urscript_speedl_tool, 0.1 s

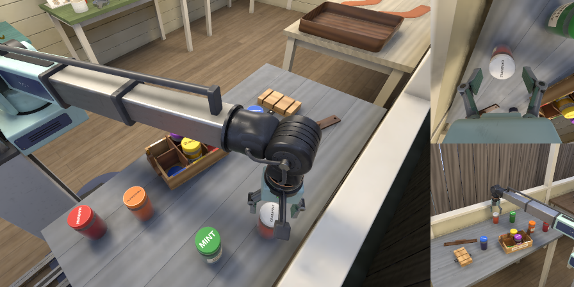R 104 504 227, 0 100 0, -99 0 15, 78. Base. Camera 621, -4 76 65, 100 6 0

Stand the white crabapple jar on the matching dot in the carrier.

speedl(in_tool([0.001, -0.003, 0.050, 0.00, 0.00, 0.00]), a=5)
rq_move(47)
set_base([0.000, 0.000, 0.00])
